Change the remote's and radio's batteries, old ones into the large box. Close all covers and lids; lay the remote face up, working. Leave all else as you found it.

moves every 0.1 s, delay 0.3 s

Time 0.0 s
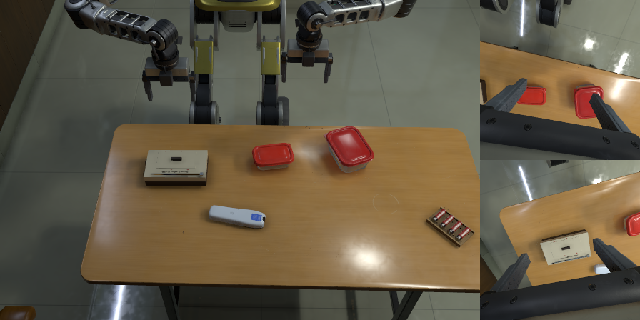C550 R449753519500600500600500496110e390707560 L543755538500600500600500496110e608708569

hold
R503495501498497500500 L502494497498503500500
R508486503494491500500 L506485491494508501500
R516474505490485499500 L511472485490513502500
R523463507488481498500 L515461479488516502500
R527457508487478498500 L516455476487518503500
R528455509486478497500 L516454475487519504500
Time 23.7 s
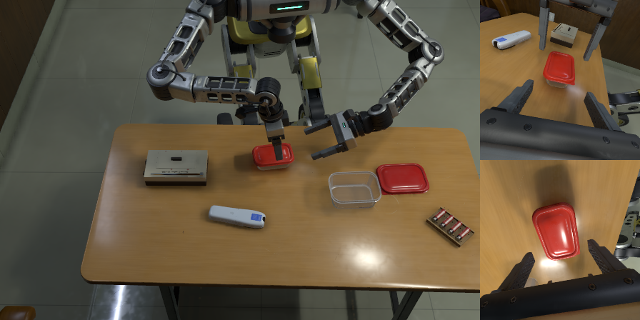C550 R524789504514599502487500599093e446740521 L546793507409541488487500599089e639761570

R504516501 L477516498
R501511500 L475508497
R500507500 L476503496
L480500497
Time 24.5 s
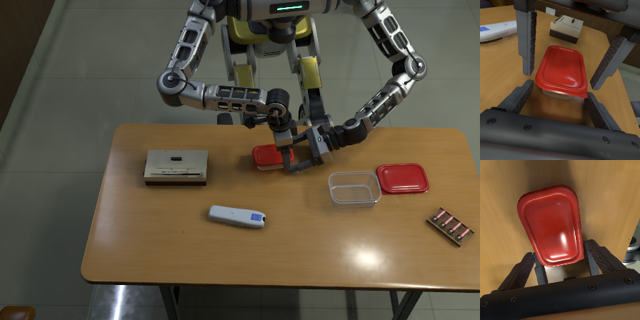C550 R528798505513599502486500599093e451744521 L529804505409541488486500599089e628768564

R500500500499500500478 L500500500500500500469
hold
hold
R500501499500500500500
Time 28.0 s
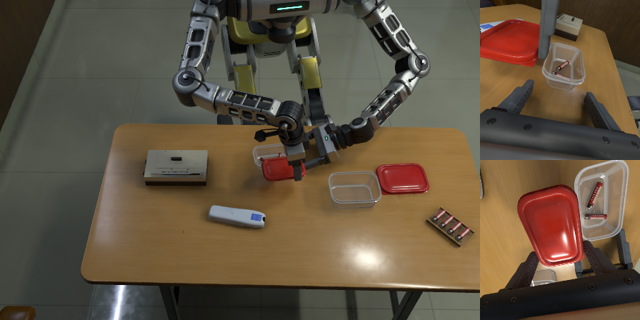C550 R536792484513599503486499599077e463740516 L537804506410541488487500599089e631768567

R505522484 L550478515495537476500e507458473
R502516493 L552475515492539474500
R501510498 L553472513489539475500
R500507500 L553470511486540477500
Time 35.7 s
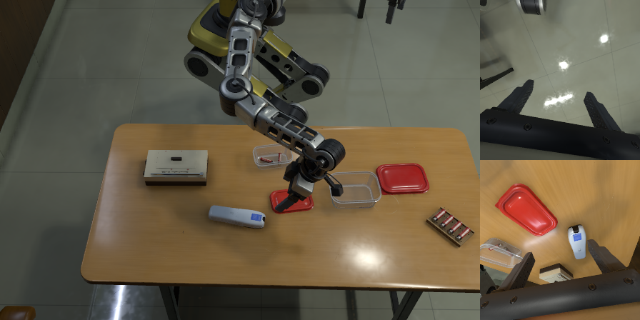C550 R528783458455588511477500403092e497731497 L630770640500600500554500584089e613728709

B489499563
B490499558
R499500500 B491500553
B492500548
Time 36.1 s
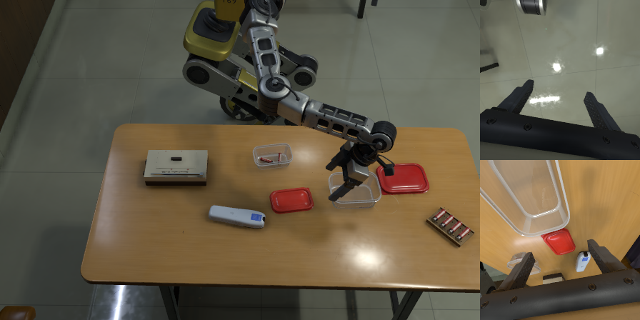C550 R560783466453588501499500400092e521731498 L619770667500600500534500594089e587728731

B494500542
B495500535
L501500499 B495500528
R499500499 B496500521
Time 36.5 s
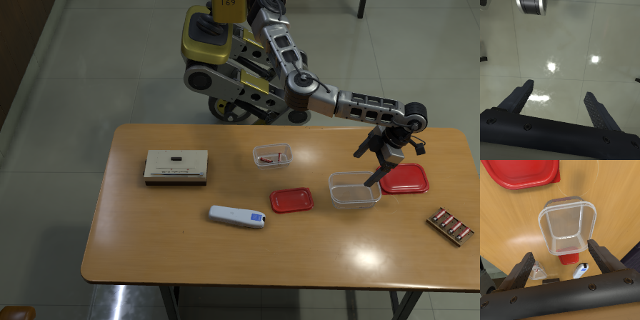C550 R582783477454588493515500401092e538731502 L607770685500600500518500598089e565728743

B498500514
R499500499 B499500507
hold
hold
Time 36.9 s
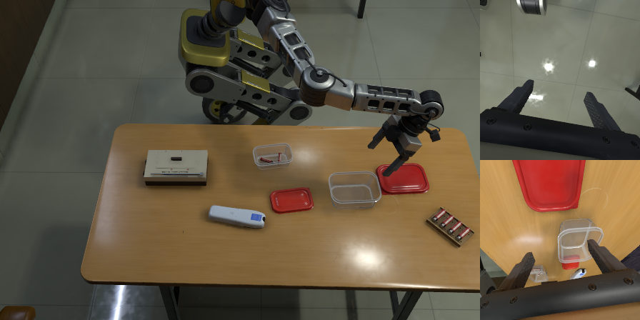C550 R593783485455588489524500403092e547731505 L600770694500600500509500600089e553728747

hold
hold
B499500498
B490500489
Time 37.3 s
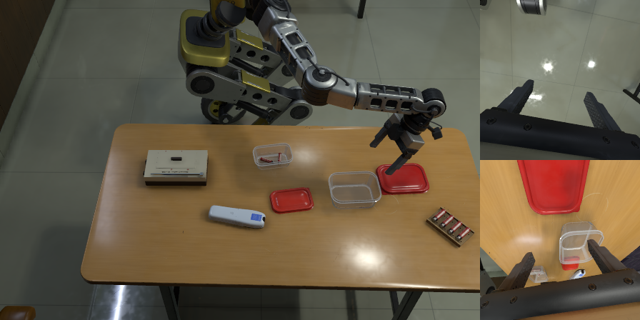C550 R594783486455588488525500403092e548730506 L599770695500600500508500600089e551728748

B475501474
R498499499 B460501459
L500499499 B450502448
R499500499 B447503443
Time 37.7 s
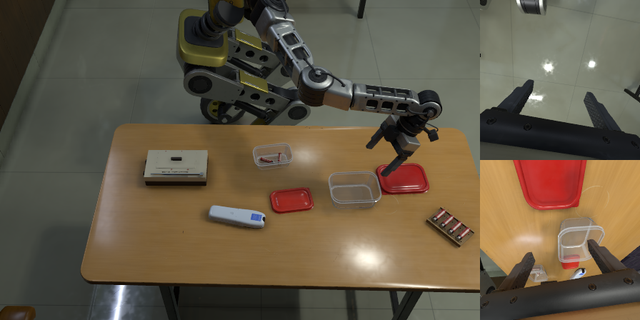C550 R588783483454588489523500403092e545730505 L597770692500600500510500599089e552728747

B449503444
B456502453
B469501467
R501500501 B485500483
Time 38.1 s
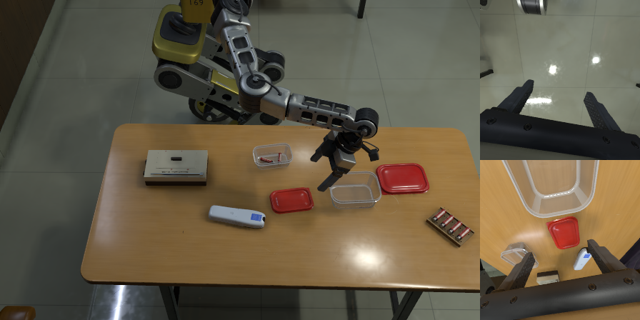C550 R542783472453588497507500400092e506730500 L585770677500600500526500597089e549728738

B503500490
R502501501 L500501501 B521500482
R501501500 B536499466
L501501499 B547498453
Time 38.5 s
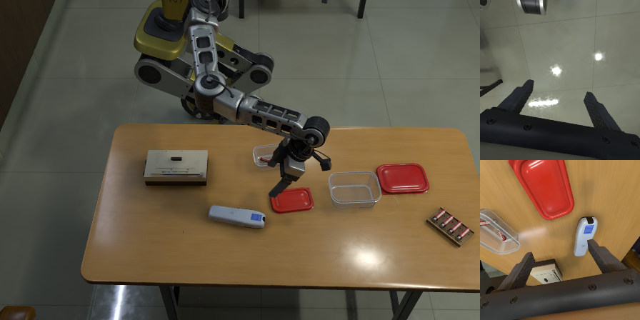C550 R517783468454589501498500400092e478730500 L578770668500600500535500594089e547728732

R499500499 B553497446
B553497446
R499500500 B546498452
B534499464
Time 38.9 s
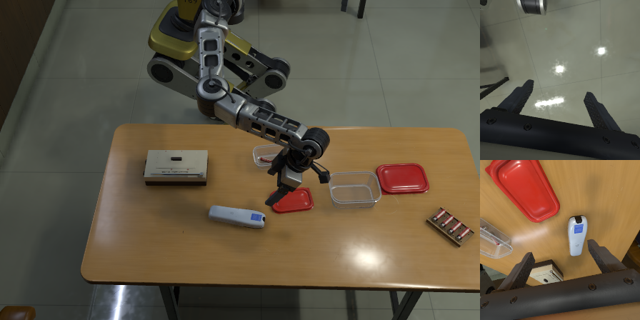C550 R515783460454588506488500401092e479730497 L597770652500600500544500590089e568728722

R500500500 B518500480
R501500500 L499499501
R501499500
hold
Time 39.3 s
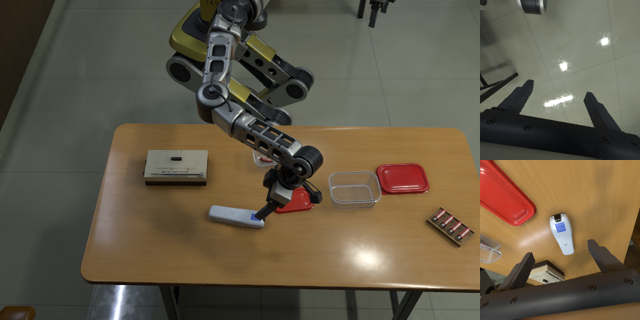C550 R510783450455588512474500403092e480730491 L617770630500600500556500583089e602728699

hold
hold
R497505500
R494512499500500500473
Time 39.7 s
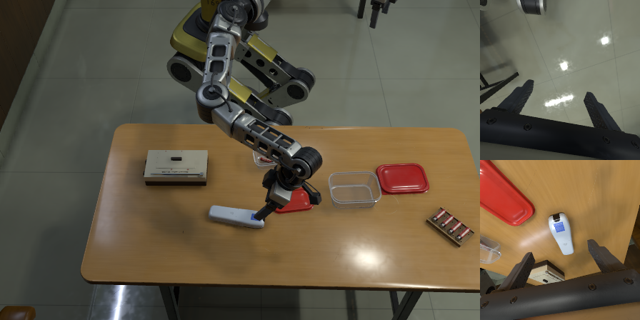C550 R509783451455588512474500403092e480730491 L616770631500600500556500583089e601728700

R490520499
R488524498500501500500
R489521499
R493515499
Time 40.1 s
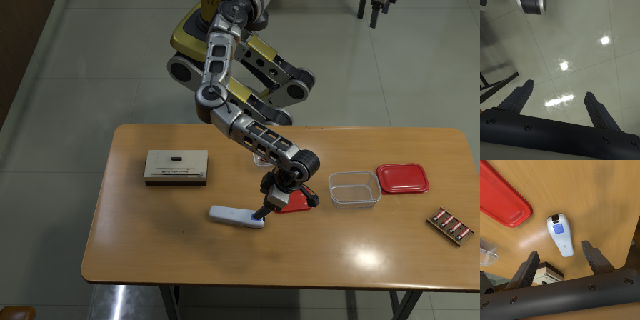C550 R508786450455588512475500403066e479731491 L616770631500600500556500583089e601728700

R497508500
R499502500
hold
hold
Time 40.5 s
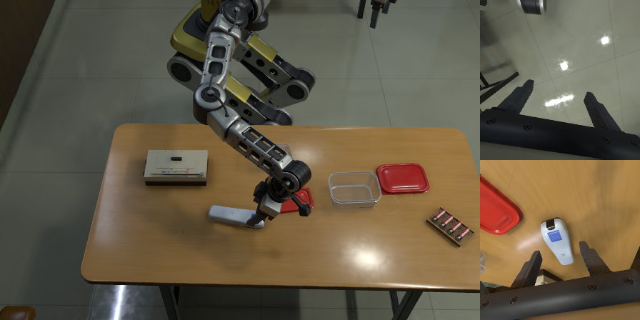C550 R504795450455588513474500404065e477733492 L616770631500600500556500583089e601728700

R501505501500499500500
R501510502500497500500
R501516503500496500500
R501519503499497500500
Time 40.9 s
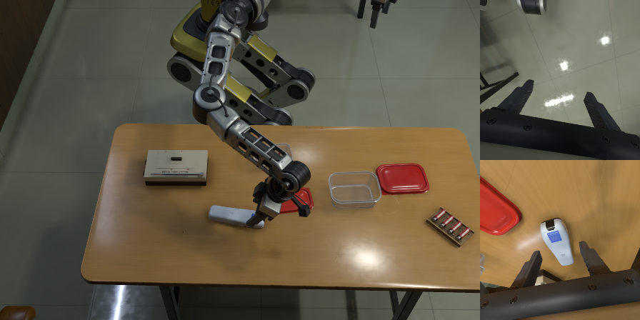C550 R504795450455588512474500404065e477732492 L616770631500600500556500583089e601728700

R501518502499498500500
R500513500
R500508500
R500505500
